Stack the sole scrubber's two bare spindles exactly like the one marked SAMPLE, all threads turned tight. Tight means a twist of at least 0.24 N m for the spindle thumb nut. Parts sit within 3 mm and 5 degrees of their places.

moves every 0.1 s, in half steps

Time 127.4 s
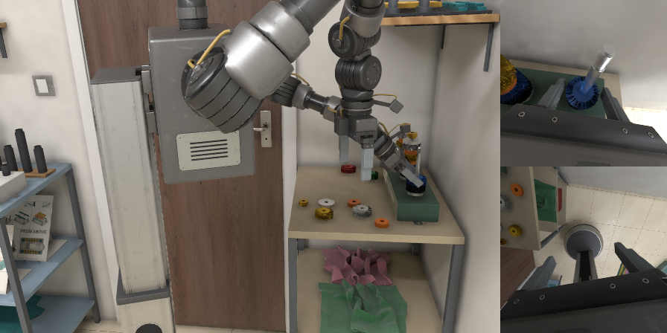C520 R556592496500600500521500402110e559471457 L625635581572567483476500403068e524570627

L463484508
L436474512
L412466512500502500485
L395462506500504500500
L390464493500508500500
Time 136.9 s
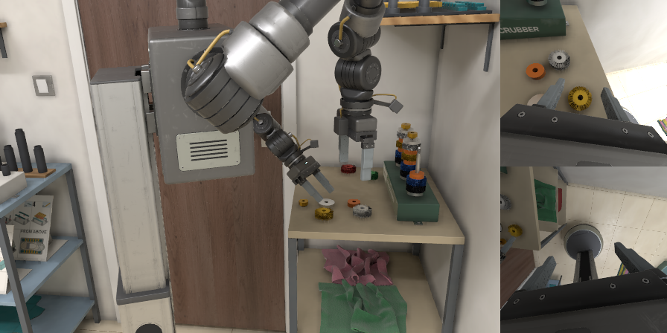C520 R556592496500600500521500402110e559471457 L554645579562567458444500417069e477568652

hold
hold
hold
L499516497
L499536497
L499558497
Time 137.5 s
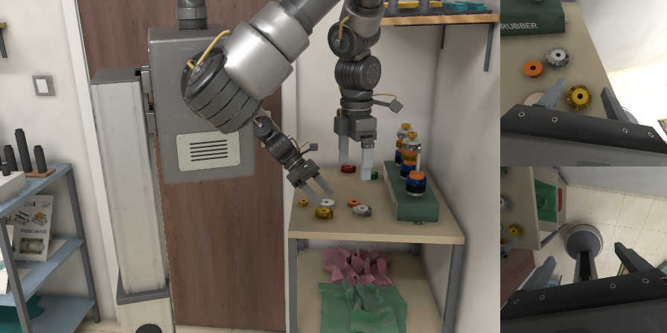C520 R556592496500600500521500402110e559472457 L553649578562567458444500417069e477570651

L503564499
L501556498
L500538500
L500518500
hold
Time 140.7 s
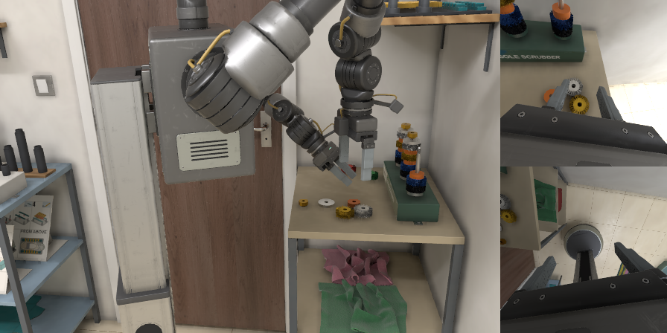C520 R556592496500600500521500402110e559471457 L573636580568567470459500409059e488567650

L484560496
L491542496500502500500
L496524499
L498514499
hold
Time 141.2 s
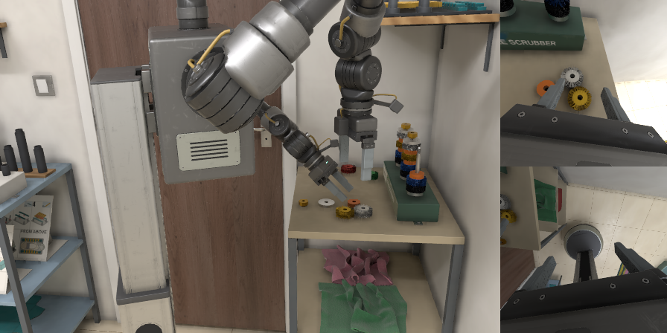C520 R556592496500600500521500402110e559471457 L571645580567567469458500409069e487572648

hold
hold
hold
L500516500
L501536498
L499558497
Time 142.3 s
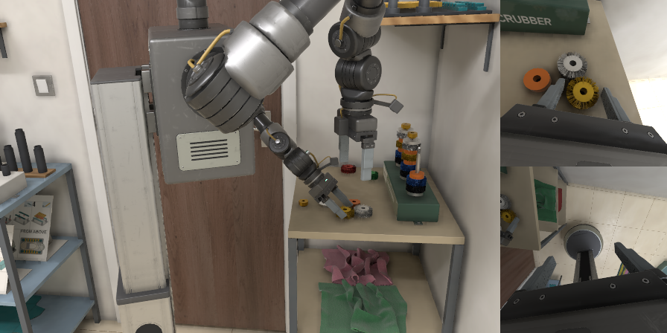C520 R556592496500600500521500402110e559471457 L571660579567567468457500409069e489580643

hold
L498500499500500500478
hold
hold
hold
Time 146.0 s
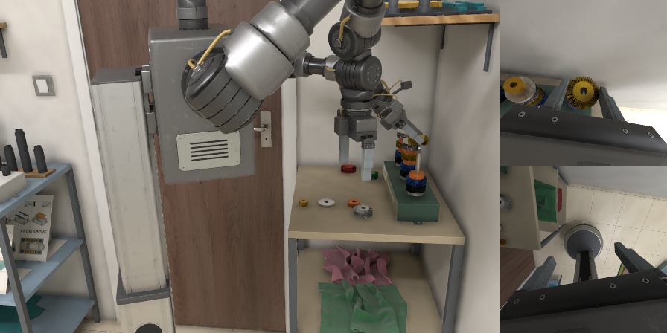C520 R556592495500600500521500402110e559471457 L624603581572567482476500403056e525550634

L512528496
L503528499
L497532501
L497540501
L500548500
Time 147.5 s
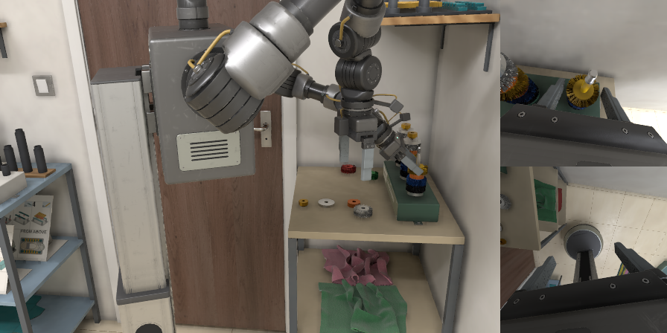C520 R556592496500600500521500402110e559471457 L624626581572567483477500403068e525563630

L434482518500502500500e455482547
L412480523500506500485
L397484530500510500500
L391494534500514500500
L392510538500516500500
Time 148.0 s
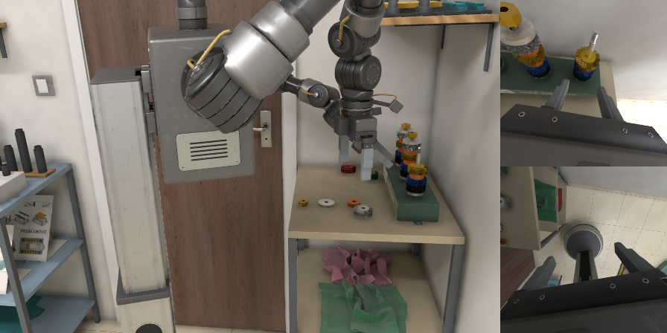C520 R556592496500600500521500402110e559471457 L602623588571567478470500405053e509560643

L395528540500518500500
L408550540500518500500
L422568537500518500500
L445580528499516502500
L465580519500514500500
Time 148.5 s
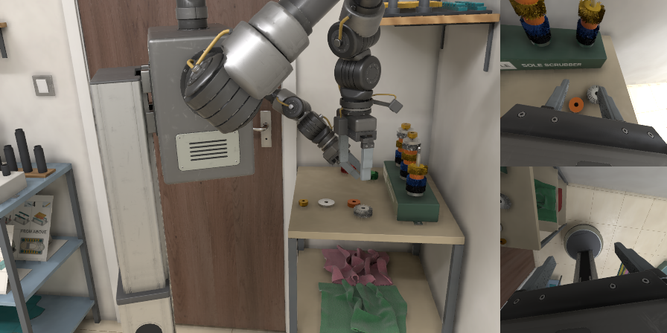C520 R556591496500600500521500402110e559471457 L583637596567567468457500410053e490562651

L483566511
L492548505
L497528501
L497516501e508502496
hold
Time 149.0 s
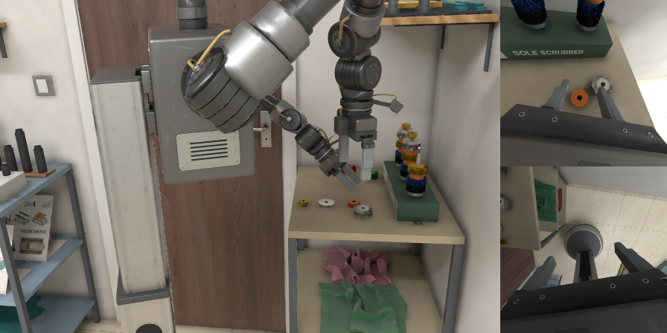C520 R556592496500600500521500402110e559471457 L581646597567567467455501411053e489566650

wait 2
L501500498
hold
L499510497
L501526498
L501548498499500502500
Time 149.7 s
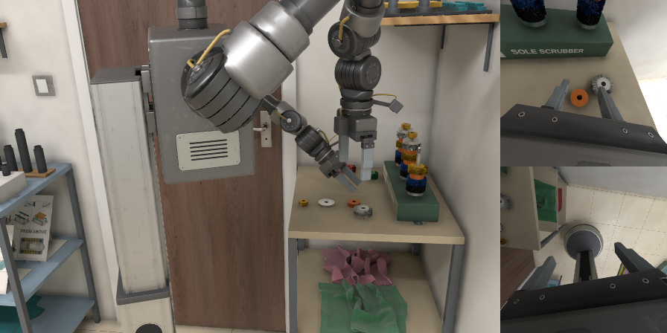C520 R556592496500600500521500402110e559471457 L581648597567567467455500411053e490567649

L503562499
L500564500
L500548500
L498528499
hold
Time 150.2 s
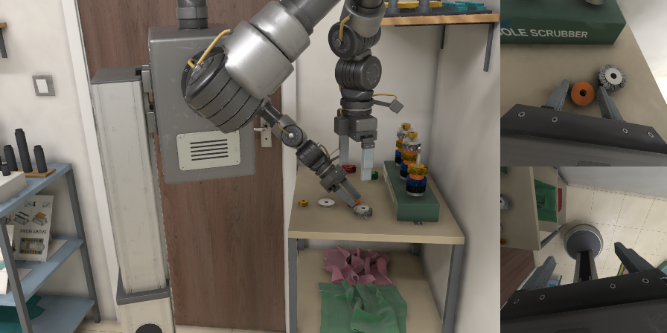C520 R556592496500600500521500402110e559471457 L582660597566567467455500411053e493574645

hold
hold
L500500500500500500478
hold
hold
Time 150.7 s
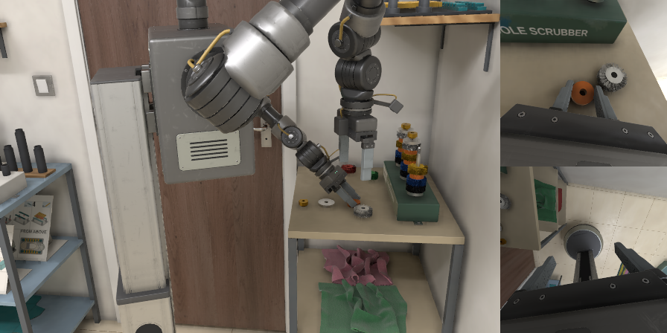C520 R556592496500600500521500402110e559471457 L581660597566567467455500411038e492574645

hold
L500490500
L501472498
L505444498500498500490
L513418494500496500500
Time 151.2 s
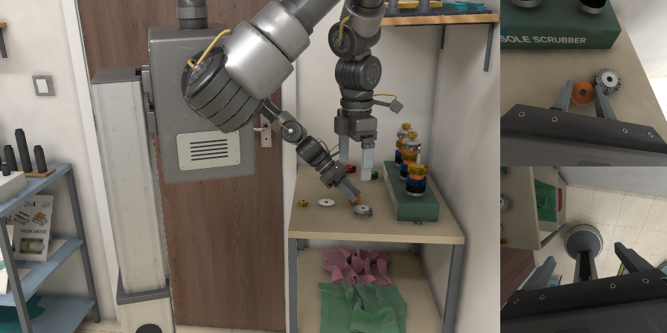C520 R556592496500600500521500402110e559471457 L582654597567567467456500410038e492572647

L522400491500492500500
L528390487500490500500
L536390484500488500500
L546394481500486500500
L555396478500484500500e546456496
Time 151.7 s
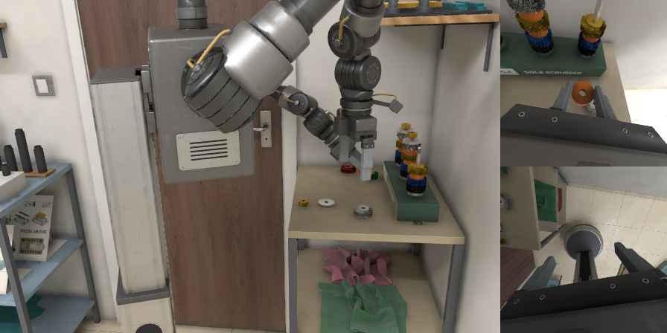C520 R556592496500600500521500402110e559471457 L590628593570567474465500406038e494561650

L559402473500486500500e557456489
L564406471500486500500
L567412470500486500500
L567422470500488500500
L562438472500492500500
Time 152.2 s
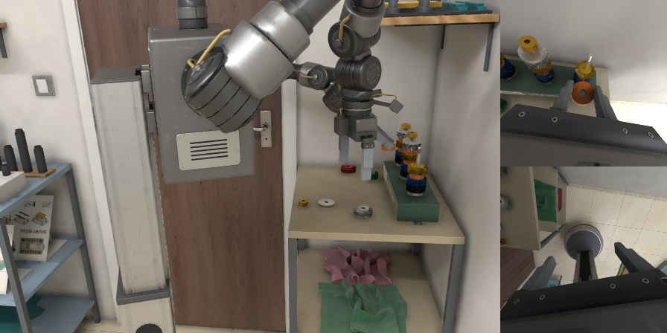C520 R556592496500600500521500402110e559471458 L606607587572567481475500403038e509552645

L548458480
L532476489
L517488496
L505496498
hold
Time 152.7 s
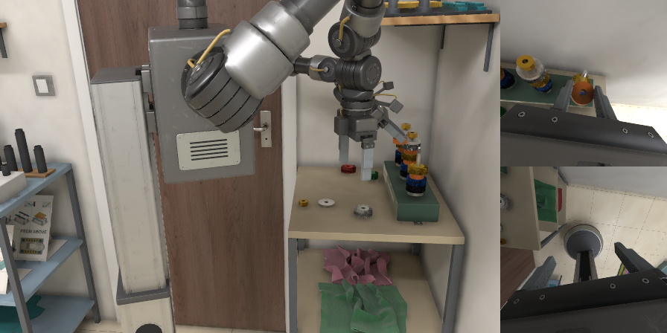C520 R556592496500600500521500402110e559471457 L611603584572567482476500403038e517549641

hold
hold
L515494495
L533490491
L548488486
L554492486
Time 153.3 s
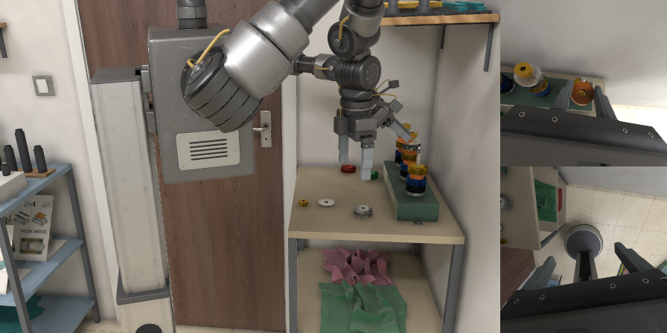C520 R556592496500600500521500402110e559471457 L616602583572567482476499403038e520549638

L552504487
L545518489
L526526493
L512526496
L503524499
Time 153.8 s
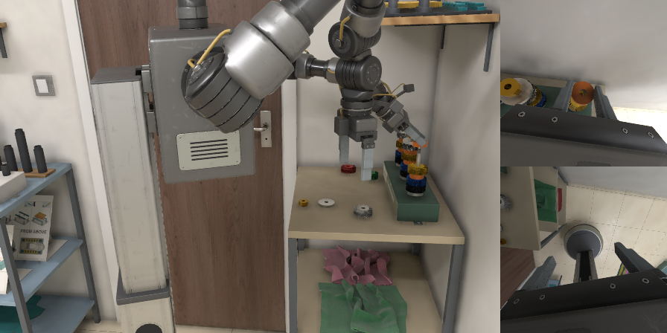C520 R556592496500600500521500402110e559471457 L625605581572567482476500403038e527551633

L500526500
L500530500
L500536500
L500548500
L498558499e498526493
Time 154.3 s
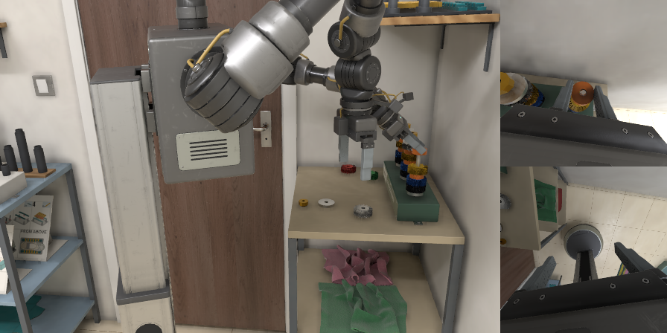C520 R556591496500600500521500402110e559471458 L625611581573566482476500403038e526555632

L500570500
L502544501499500502514
L500520500
hold
hold
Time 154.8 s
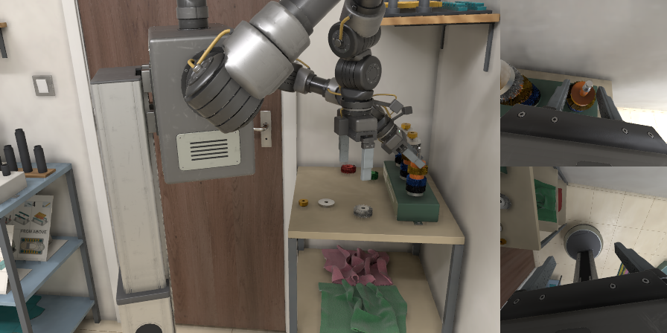C520 R556592496500600500521500402110e559471457 L625621581572567482476500403052e526559630

L496500500
L482498504
L460498509500500500517
L433502509
L408512511
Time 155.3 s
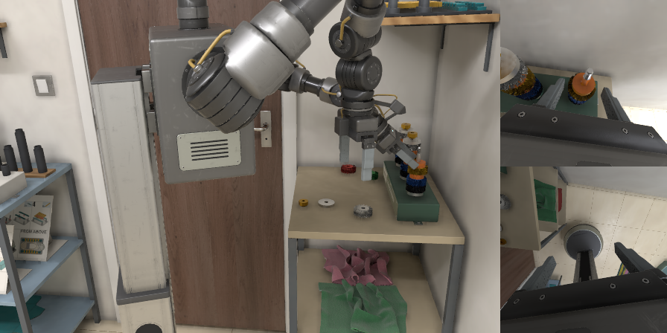C520 R556592496500600500521500402110e559471457 L619621582572567482476500403069e521559635

L395528506500504500500
L394544503
L399560496500506500500
L408566493500506500500
L422572492
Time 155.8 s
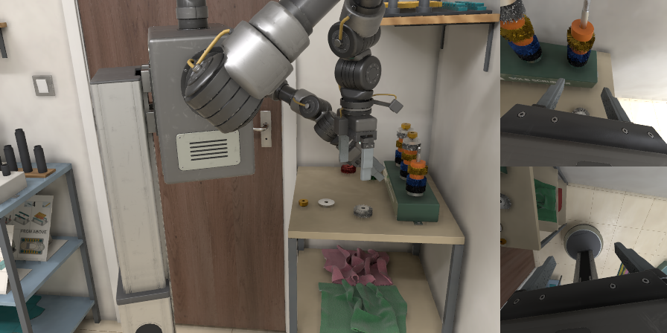C520 R556592496500600500521500402110e559471457 L595632582572567480473500404069e505565643

L439568492500504500500e464532506
L457560495
L475544497
L490528498
L497514497
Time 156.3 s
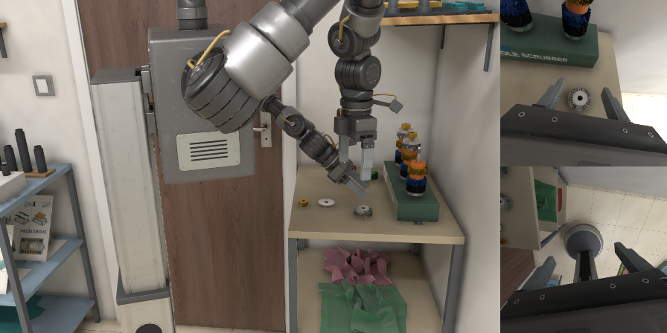C520 R556592496500600500521500402110e559471457 L585645581571567479471500404069e499572644

L499506497
hold
hold
hold
L500518500
L501536498
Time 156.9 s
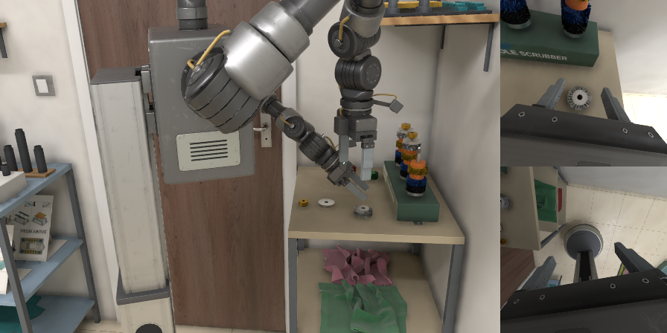C520 R556592496500600500521500402110e559471457 L585646581571567479471500404069e499573643

L499560497
L501564498
L498558499
L500538500
L500520500
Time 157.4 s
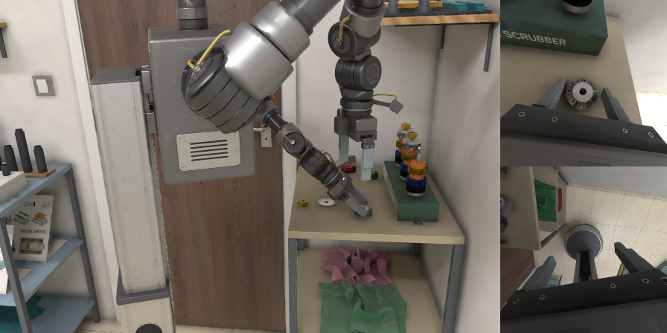C520 R556592496500600500521500402110e559471457 L585659581571567478471500404069e500580639

hold
hold
L500498500500500500478
hold
L500498500
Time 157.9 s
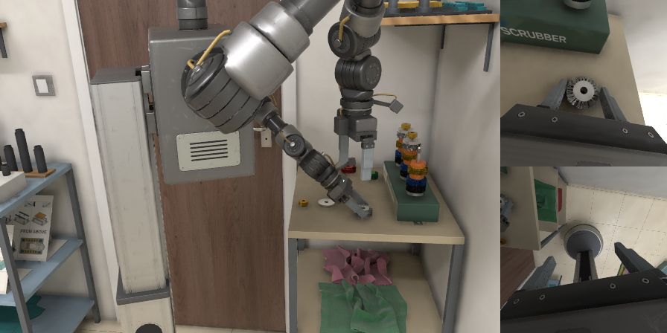C520 R556592496500600500521500402110e559471457 L585660581571567479471500404056e500581638

hold
L500496500
L500482500
L503462499
L506434500
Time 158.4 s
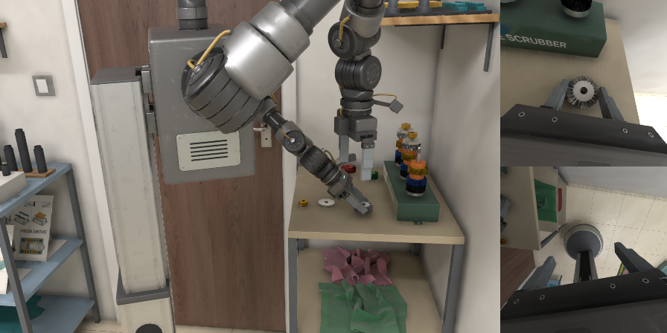C520 R556592496500600500521500402110e559471457 L585655581571567479471500404055e499579639

L510414502
L518398504500498500500e512440526
L524392505e518436522
L532394506500496500500e524436515
L538396508
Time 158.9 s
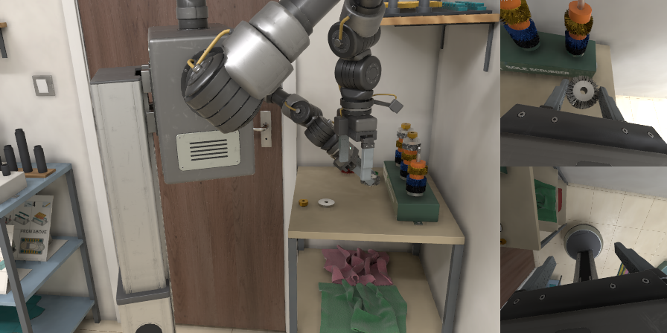C520 R556592496500600500521500402110e559471457 L591632582572567480473500404055e502566645

L544398508500496500500
L550398510
L557404508499496502500
L559412509
L559426507
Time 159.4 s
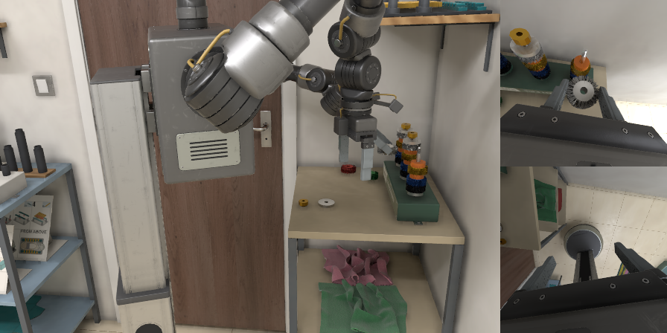C520 R556592496500600500521500402110e559471457 L603609584572567482476499403055e510553644

L552446504502498501500
L537468503
L521484501
L508494501501500498500
hold
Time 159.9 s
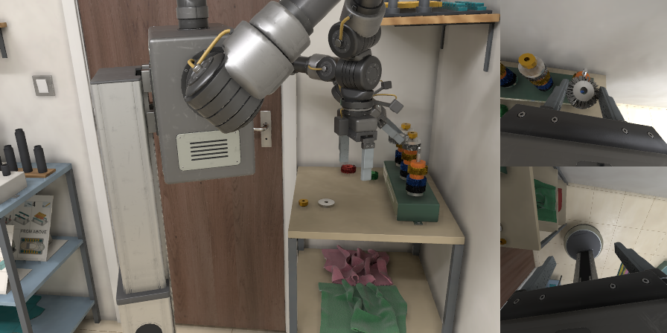C520 R556592496500600500521500402110e559471457 L610603585572567483476500403055e516548642

hold
hold
hold
L517494496
L536488490
L555486484
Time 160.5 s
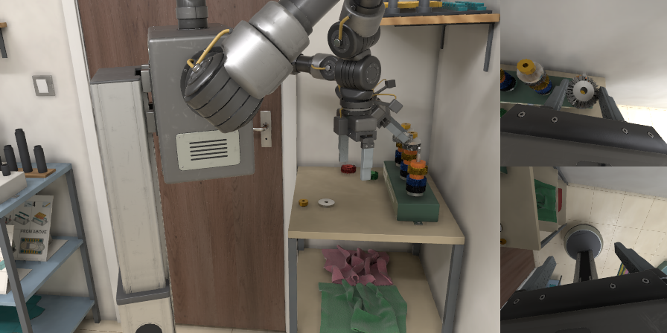C520 R556592496500600500521500402110e559471457 L614601584572567483476500403055e518548640

L559494484
L557508485e540498468
L547520488
L529526492
L512526496
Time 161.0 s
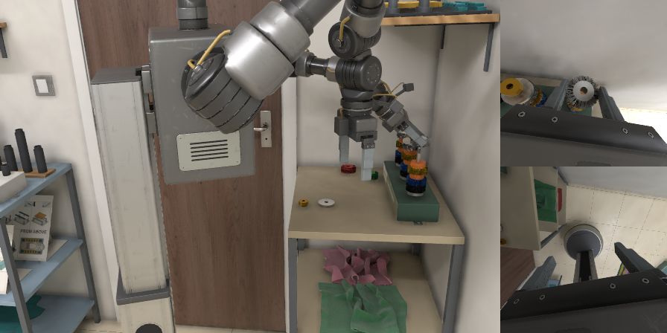C520 R556592496500600500521500402110e559471457 L625605581572567483476500403055e527549633

L500528500
L497532501
L497542501
L500546500
L500544500
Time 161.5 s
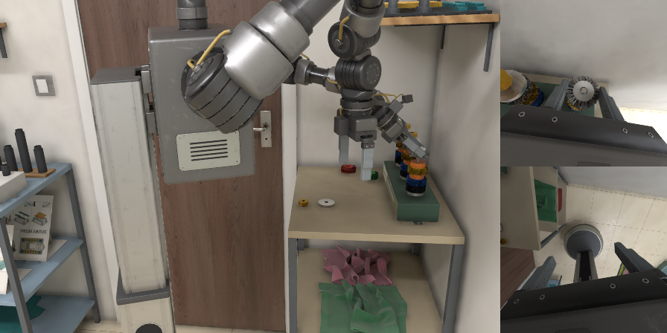C520 R556592496500600500521500402110e559471457 L625613581572567483476500403055e526554632

L500536500500500500513
L500520500
hold
L501500498
L496498499
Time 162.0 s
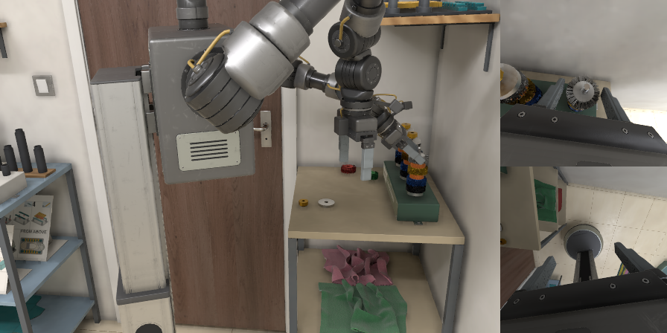C520 R556592496500600500521500402110e559471457 L625618581572567483476500403068e526556631

L480498503
L459498512
L430504521
L407510527500502500497
L390520531
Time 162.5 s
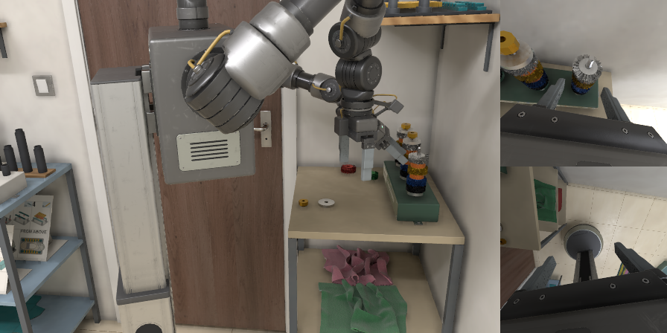C520 R556592496500600500521500402110e559471457 L611619585572567482476500403067e518557639

L387526533
L389536535
L391542534500502500500
L393546535e407506538
L391550534
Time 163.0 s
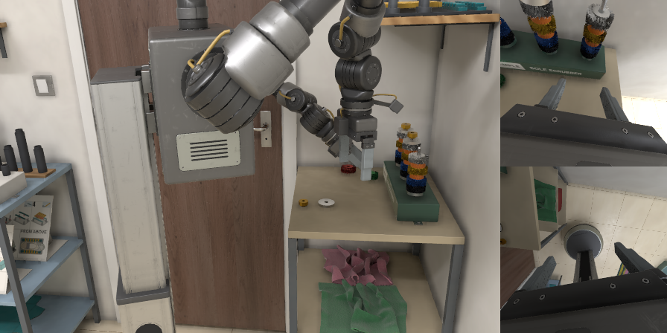C520 R556592496500600500521500402110e559471457 L584628593572567482475501403065e495559650

L396552534498502499500
L400558533
L410560530500502500500
L424558525500502500500
L445550516
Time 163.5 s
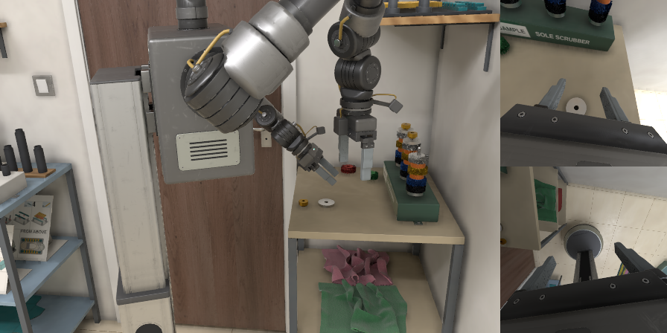C520 R556592496500600500521500402110e559471457 L563641600572567480474500404065e476561654

L466542511
L483526504
L492516504
L497506501
hold
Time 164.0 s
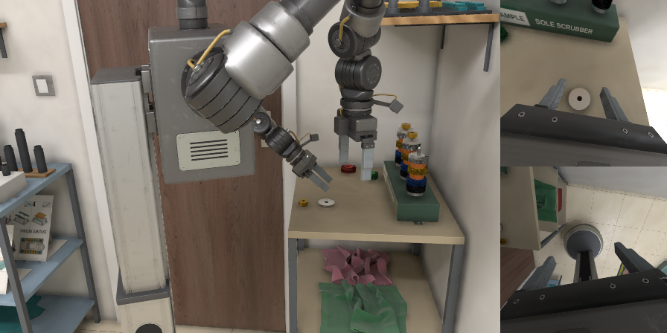C520 R556592496500600500521500402110e559471457 L559646601572567480473500404065e473563654

hold
hold
L499518497
L499536497
L498558499
L500564500
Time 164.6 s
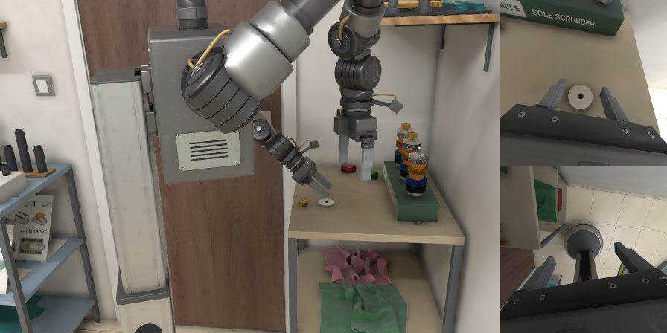C520 R556592496500600500521500402110e559471457 L559654601572567480473500404065e474567653

L498556499e518530485
L500540500
L502518501
hold
hold
L498500499500500500478
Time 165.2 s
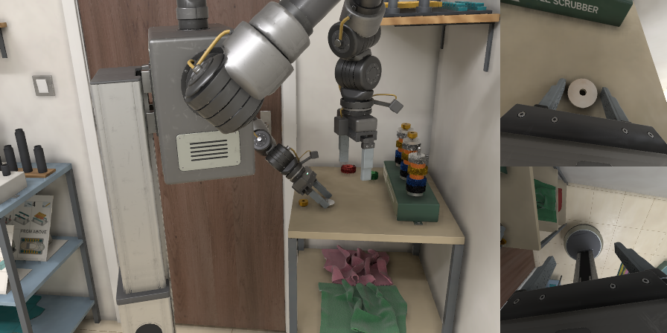C520 R556592496500600500521500402110e559471457 L559661601572567480473500404065e477572650

hold
L500500500
hold
hold
hold
L500496500
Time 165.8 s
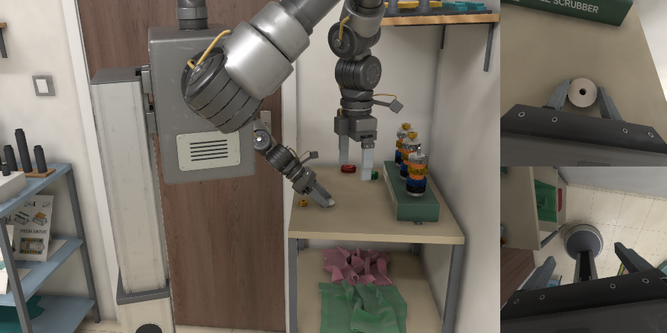C520 R556592496500600500521500402110e559471457 L559661601572567480473500404052e477572650

L503480499
L507458498
L517428494
L528408489
L544396485
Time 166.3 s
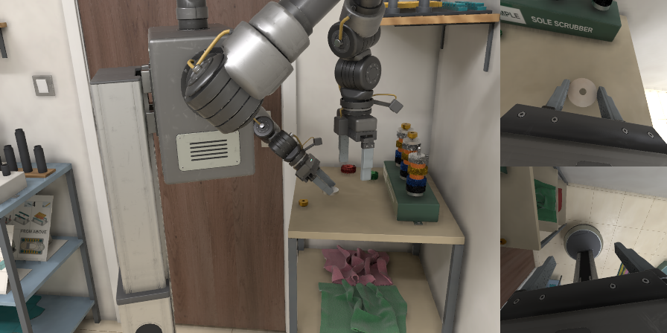C520 R556592496500600500521500402110e559471457 L563647600572567480474500404052e476566653

L558398481
L569404477500498500500
L578408474
L583414471e572468491
L585420472
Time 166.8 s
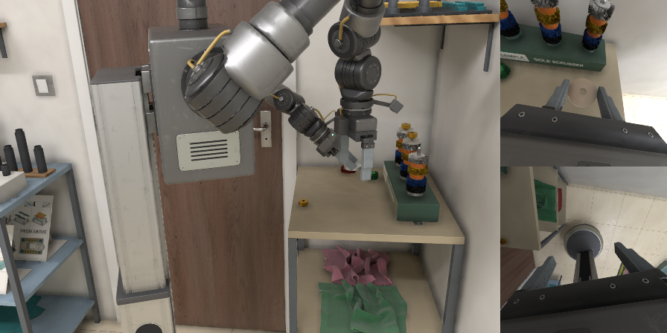C520 R556592496500600500521500402110e559471457 L578626595572567481474500403052e487558653

L590424470500498500500
L593426469
L595430467
L595436469502498501500
L585448472
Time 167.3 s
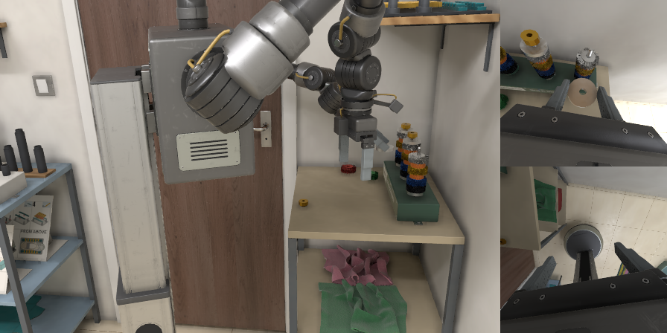C520 R556592496500600500521500402110e559471457 L603608587572567482476500403052e508551646

L570458477
L547474483
L527484491
L511494498
L503496499
